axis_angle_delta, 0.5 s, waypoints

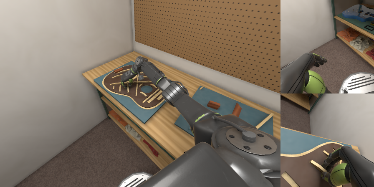R 650 -237 908, 15 -7 -99, 34 94 -2, 4, tips 15 37 125, 24 56 125, 7 55 126, -10 43 57, -22 41 53. L 146 220 773, -8 -38 -92, -98 -13 14, 96, tips 15 12 123, 21 -106 124, 4 -106 125, -13 -107 122, -28 -104 102. Base. Head -29 46. Camera 91 -39 1432, 61 -33 -72, -48 -88 0

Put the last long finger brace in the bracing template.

right position: -0.3 0.0 -0.1; rotation: -0.32 -0.63 0.71 0.6; gripper: 0.0; thumb: 0.0 0.9 -0.3; index: -0.1 -0.5 -0.1; middle: 0.0 -0.5 -0.3; ring: 0.0 -0.1 -0.1; little: 0.0 0.0 0.0
left position: 0.0 0.0 0.0; thumb: 0.0 0.0 0.0
base: 0.0 0.0 0.0
head: 0.1 0.0
